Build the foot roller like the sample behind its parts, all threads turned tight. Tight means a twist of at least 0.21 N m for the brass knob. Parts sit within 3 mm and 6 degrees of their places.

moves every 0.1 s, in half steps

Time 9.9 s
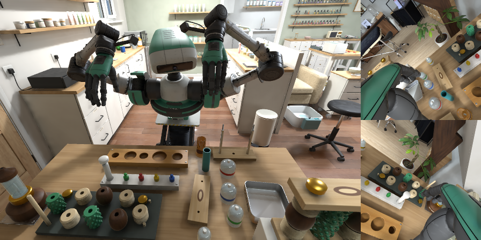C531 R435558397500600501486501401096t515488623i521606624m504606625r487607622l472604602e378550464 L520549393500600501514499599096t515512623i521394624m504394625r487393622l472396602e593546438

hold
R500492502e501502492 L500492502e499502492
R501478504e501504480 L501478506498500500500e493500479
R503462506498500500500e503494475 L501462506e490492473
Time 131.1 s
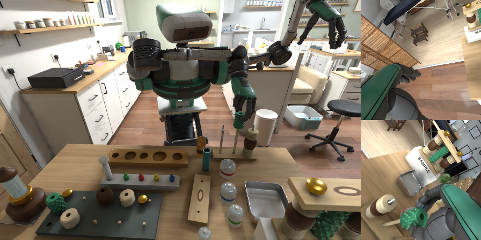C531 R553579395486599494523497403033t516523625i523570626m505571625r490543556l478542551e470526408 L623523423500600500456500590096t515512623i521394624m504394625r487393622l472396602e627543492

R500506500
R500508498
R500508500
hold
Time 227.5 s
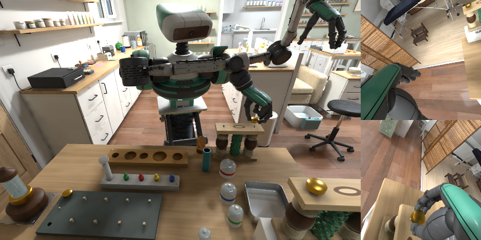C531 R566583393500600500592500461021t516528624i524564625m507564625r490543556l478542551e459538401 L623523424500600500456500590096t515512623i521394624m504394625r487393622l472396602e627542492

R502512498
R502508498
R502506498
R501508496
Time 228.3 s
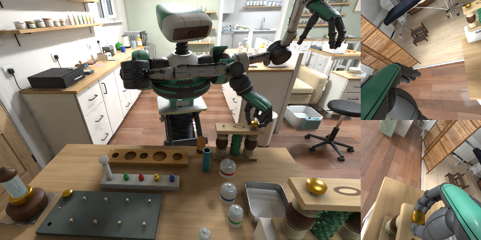C531 R567586392500600500592500461021t516527624i524564625m507563625r490543556l478542551e460540401 L623523423500600500456500590096t515512623i521394624m504394625r487393622l472396602e627542492

R500500500
hold
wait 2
R500500498500506500500
R500502500500538500500i499493498
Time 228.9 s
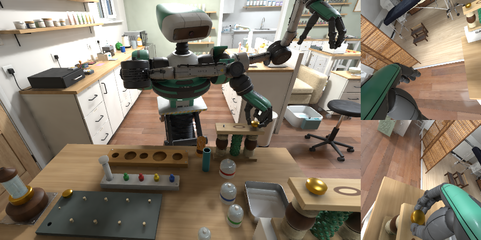C531 R567586392500600500592500460021t516527624i524564625m507563625r490543556l478542551e460540401 L623523423500600500456500590096t515512623i521394624m504394625r487393622l472396602e627542492

R500502500500572500500
R500502500500592500500
R502500500500596500500
R502500498500596500500
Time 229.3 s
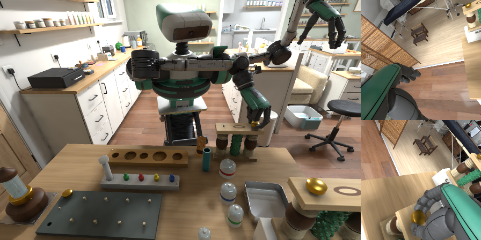C531 R567587392500600501548501412021t515527624i524563625m507564625r490543556l478542551e468534405 L623523424500600500456500590096t515512623i521394624m504394625r487393622l472396602e627542492

R500502498500590500500
R500500500498560500500
R500500500
hold
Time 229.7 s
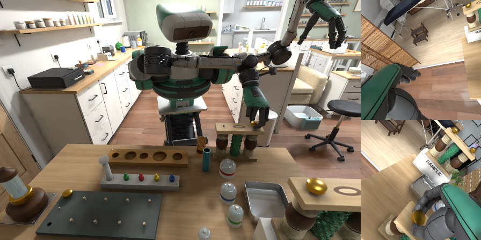C531 R567587392500600500515500401021t515527624i524563625m507564625r490543556l478542551e478532409 L623523424500600500456500590096t515512623i521394624m504394625r487393622l472396602e627542492

hold
Rt502516496i499495499m499490496
Rt500506499i500498500m500496499
Rt500499500i500501500m500501500
Rt500499500
Rt500499500i500502500m500502500
Rt500499500i500503500m500503500
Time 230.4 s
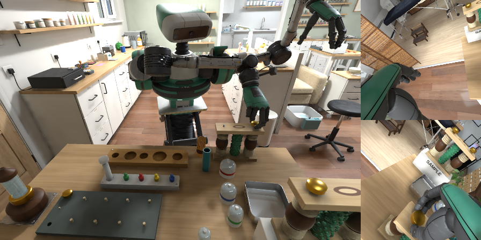C531 R567587392500600500516500401025t515525625i524564625m507565625r490543556l478542551e478532409 L623523423500600500456500590096t515512623i521394624m504394625r487393622l472396602e627542492

Rt500496500i500506500m500507500r500499501l500499501
Rt500493499i500508500m500509500r500500503l500498504
Rt500494500r500498506l500499503
Rt500498500i500504500m499503500r500499503l501499505
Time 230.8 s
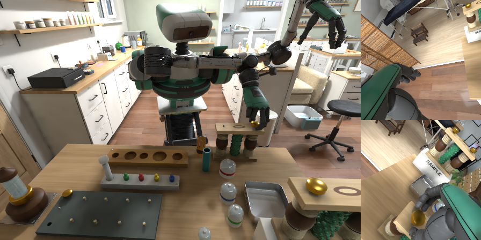C531 R567587392500600500516500401040t515519624i524573625m507574625r490542560l478540554e478532409 L623523423500600500456500590096t515512623i521394624m504394625r487393622l472396602e627542492

Rr500497504l501499504
Rr500498503l501499504e501512496
Rr500499503l500500502
Rr500500502
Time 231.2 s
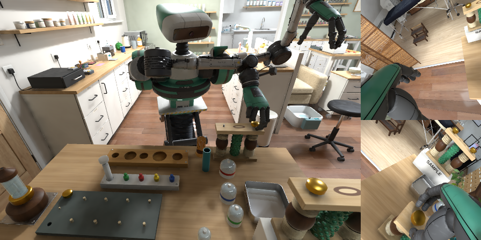C531 R567587392500600500516500401041t515519624i524574625m506575625r490539564l479539559e478534409 L623523423500600500456500590096t515512623i521394624m504394625r487393622l472396602e627542492

R498494500l500500501
R498478500r500501501
R496460501r500501501
R475446495
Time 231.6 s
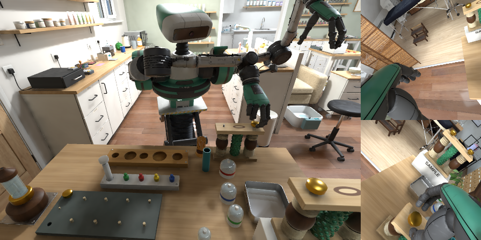C531 R566583392500600500516500401041t515519624i524574625m506575625r490540565l479539560e478532409 L623523423500600500456500590096t515512623i521394624m504394625r487393622l472396602e627542492

R450446486502496500500
R420466476500492500500
R399492471500490500500
R389508470500490500500
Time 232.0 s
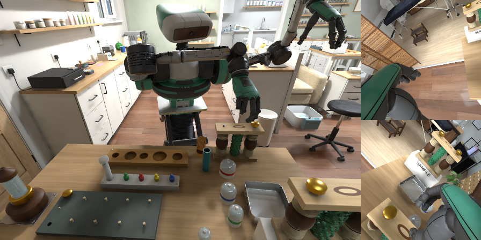C531 R552576388500600499520499402041t515519624i524574625m506575625r490540566l479539560e462530404 L623523423500600500456500590096t515512623i521394624m504394625r487393622l472396602e627542492

R387512470502490500500e381508481
R387512470502490502500
R387510470500490502500
R387512470500490502500
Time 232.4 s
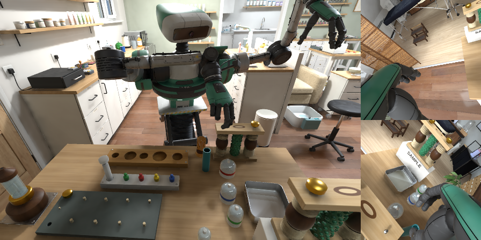C531 R529578382500600500527500404041t515519624i524574625m506575625r490540566l479539560e437533402 L623523423500600500456500590096t515512623i521394624m504394625r487393622l472396602e627542492

R387512468500490502500e380522522
R387510468500490502500e383524531
R387510470500490502500e388528541
R387510470500490502500e392528550
